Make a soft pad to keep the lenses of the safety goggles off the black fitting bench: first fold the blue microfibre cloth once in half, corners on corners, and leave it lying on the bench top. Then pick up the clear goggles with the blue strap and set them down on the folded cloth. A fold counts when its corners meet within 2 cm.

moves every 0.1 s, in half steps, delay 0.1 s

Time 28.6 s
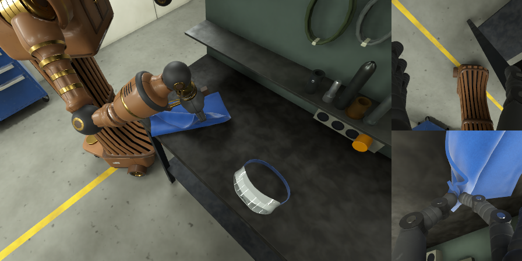C556 R500647374526594521484483597000t500492645i523589639m500510646r477590639e409632354 L539646527500600500498500400126t500576645i523426647m500426647r477426647e459617529

R492472562525562513500i500493504r500494503
R508490561523552512500i500493504r500494503
R512500542514534508500i500494503r500495503
R506500516505514502500i500495502m500487494r500495502
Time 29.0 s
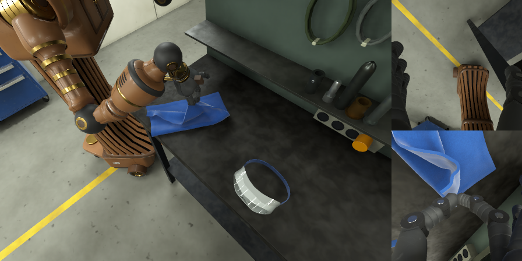C556 R499642387528593526528466590000t500494644i523581644m500506645r477582643e413636362 L539646527500600500498500400126t500576645i523426647m500426647r477426647e459617529

R499500502i500497501
hold
R496498498r500499500
L499500502
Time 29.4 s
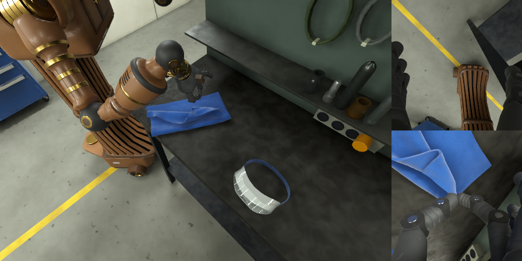C556 R499642388528592526532465588000t500494644i523577645m500506645r477578645e412636362 L539646526500600500497500400126t500576645i523426647m500426647r477426647e459617529

R503500503 L503502503
Rt500504498i500496502m500493497r500496502 L501502503
R500500500t500500499i500499501m500499499r500499501
R500508496496492500500t500497500i500504499m500502500r500504499
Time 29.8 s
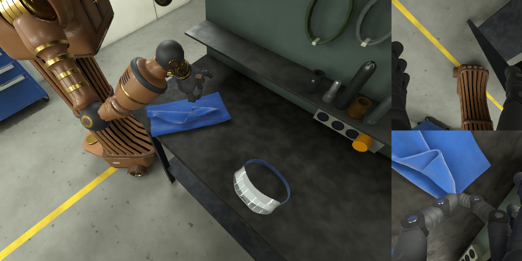C556 R499643388528592526531466589000t500493644i523576646m500507646r477576646e413637362 L540647527500600500498500400126t500576645i523426647m500426647r477426647e459617529

R502522490488480501500t500490501i500514493m500509501r500514493
R504530486484472502500t500484501i500523485m500515501r500518490 L501500498
R503534488483470503500t500484501i500519487m500514501r500521486
R504536491483470503500t500489500i500513490r500513491
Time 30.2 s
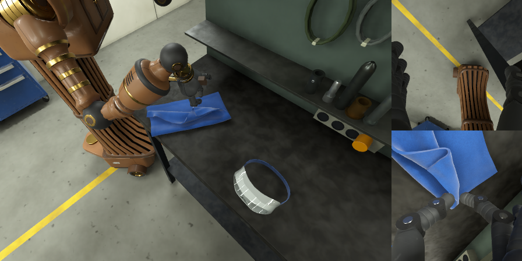C556 R500648386523595522516474595017t500483645i523593637m500517647r477591638e415639366 L540646527500600500498500400126t500576645i523426647m500426647r477426647e459617529

R503536493481470503500t500495500i500507495r500508494
R501536494482472501500
R499536497484474502500m500499500r500502498
R501534498490484502500m500499500
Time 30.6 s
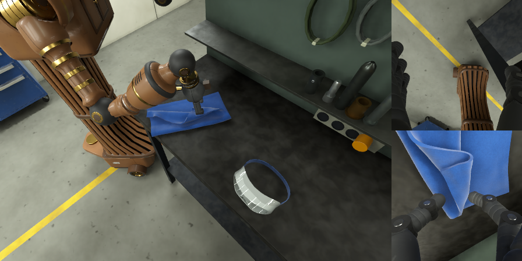C556 R501657384517598513492488599030t500475645i523603629m500523647r477601631e416642373 L540646527500600500498500400126t500576645i523426647m500426647r477426647e459617529

R501532498496494500500r500502498
R498526499
R498518499r500503497
R498510499
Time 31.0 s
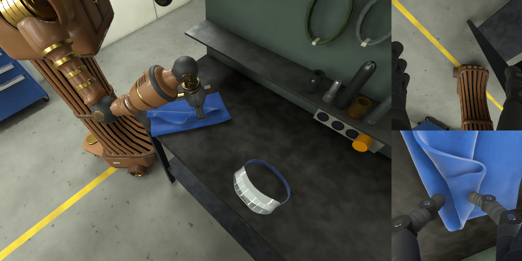C556 R501663384516598512489490599029t500475645i523603629m500522647r477600631e414644375 L540647527500600500498500400126t500576645i523426647m500426647r477426647e459617529

hold
R500500500 L500498500
L503500497
R501500498
